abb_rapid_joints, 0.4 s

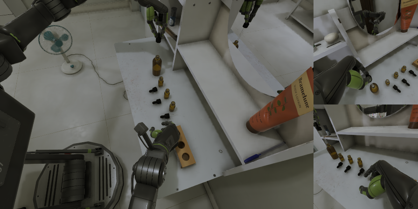R joints 71 32 -83 100 -118 37 -110, 499 55 55, -19 64 -74, 96 29 0, 17, tips 15 24 124, 15 69 125, 6 43 74, -10 40 66, -22 39 60. L joints 82 68 -58 84 94 -70 18, 551 371 221, 3 -36 -93, -100 6 -6, 0, tips 16 -38 124, 17 -56 125, 7 -45 65, -10 -42 57, -22 -41 52. Torso joints 278. Base. Camera 428 -161 594, 13 50 -86, 98 -19 4
T_ROB_R: MoveAbsJ [71.2,32.5,-82.9,100.0,-117.5,36.8,-109.7], vmax, fine, tool0;
T_ROB_R: g_MoveTo 17.3;
T_ROB_R: Set_thumb [14.7,23.9,124.2];
T_ROB_R: Set_index [15.2,68.8,125.0];
T_ROB_R: Set_middle [6.4,43.5,74.3];
T_ROB_R: Set_ring [-9.9,40.3,66.3];
T_ROB_R: Set_little [-21.6,39.2,60.1];
T_ROB_L: MoveAbsJ [81.9,67.8,-58.2,84.4,93.6,-70.2,17.7], vmax, fine, tool0;
T_ROB_L: g_MoveTo 0.0;
T_ROB_L: Set_thumb [15.8,-38.5,123.7];
T_ROB_L: Set_index [16.6,-56.0,125.3];
T_ROB_L: Set_middle [6.6,-44.6,64.5];
T_ROB_L: Set_ring [-10.5,-42.3,57.2];
T_ROB_L: Set_little [-22.1,-41.0,51.9];
Set_torso [277.8];
Set_base [0.0,0.0,0.0];

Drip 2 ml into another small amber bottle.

T_ROB_R: Set_thumb [14.8,23.7,124.2];
T_ROB_R: Set_index [15.1,69.1,125.0];
T_ROB_R: Set_middle [6.4,43.5,74.4];
T_ROB_R: Set_ring [-9.9,40.3,66.4];
T_ROB_R: Set_little [-21.4,39.2,60.1];
T_ROB_L: MoveAbsJ [74.0,70.1,-59.0,87.3,93.6,-61.6,16.6], vmax, fine, tool0;
T_ROB_L: Set_thumb [16.6,-43.2,122.3];
T_ROB_L: Set_index [17.1,-51.8,123.9];
T_ROB_L: Set_middle [6.6,-44.8,64.7];
T_ROB_L: Set_ring [-10.6,-42.5,56.8];
T_ROB_L: Set_little [-21.4,-41.6,52.0];
Set_base [0.0,0.1,0.0];
